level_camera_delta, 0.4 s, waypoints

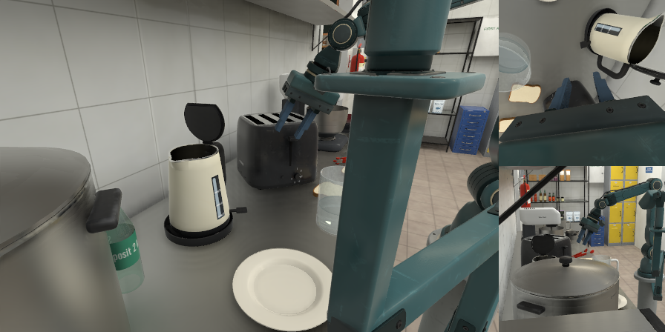R 91 151 616, -43 89 17, -90 -41 -14, 42. Camera 412, -1 37 93, 100 2 0

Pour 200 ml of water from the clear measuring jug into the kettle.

R578538450533475471500
